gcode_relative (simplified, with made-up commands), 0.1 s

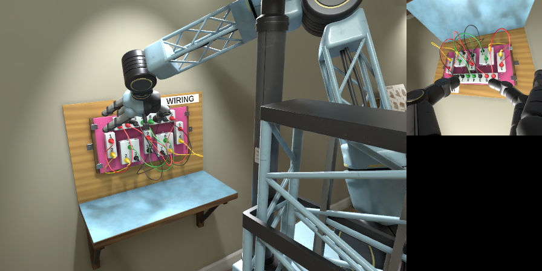R -97 722 1120, 33 69 -64, -91 42 -2, 60, tips 0 -43 166, 30 124 157, 0 41 169, -30 125 157. Base. Camera -499 -143 1342, 58 76 -29, 79 -61 -1

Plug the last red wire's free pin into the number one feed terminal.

G91 G1 X0.0 Y0.0 Z0.0 A0.0 B0.0 C0.0 S60.0
